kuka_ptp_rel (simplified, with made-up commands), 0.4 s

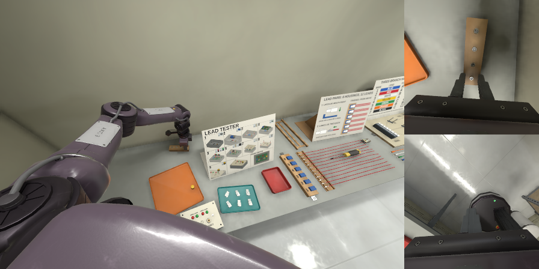R joints 66 131 -110 133 -50 -12 2, 129 -449 156, 1 1 -100, -99 12 -1, 0. L joints 72 33 -108 55 -59 3 45, 555 296 34, 0 0 -100, 94 35 0, 26. Torso joints 830. Base. Head 20 50. Camera 126 25 756, 60 22 -77, 34 -94 0

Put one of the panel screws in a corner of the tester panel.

L: PTP_REL {A1 -0.02, A2 -0.07, A3 0.01, A4 -0.15, A5 0.00, A6 0.06, A7 -0.09}
L: GRIP(0.0)
